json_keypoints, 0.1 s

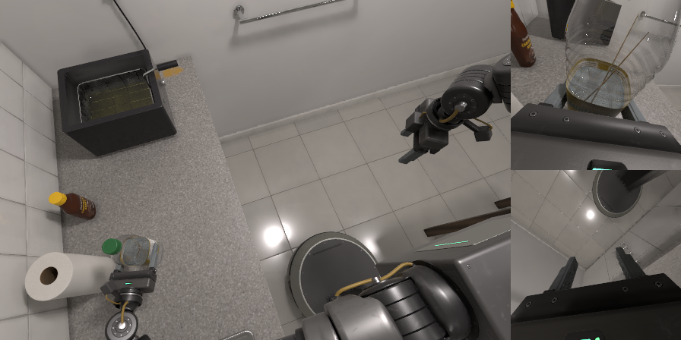R 368 -2 340, 0 0 -100, -82 57 0, 71. L 383 760 112, 91 -24 -34, -26 -97 0, 77. Camera 218 468 915, 34 -14 -93, -33 -94 2
{"right": {"points": [368.6, -2.2, 460.4, 405.5, -27.9, 340.2, 330.8, 23.9, 340.6]}, "left": {"points": [274.2, 788.6, 153.3, 370.7, 712.6, 112.3, 395.7, 806.8, 112.2]}}

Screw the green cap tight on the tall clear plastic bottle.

{"right": {"points": [368.4, -2.9, 460.7, 405.3, -28.5, 340.5, 330.6, 23.3, 340.9]}, "left": {"points": [273.5, 787.7, 141.5, 372.3, 718.1, 99.9, 393.4, 803.6, 100.1]}}
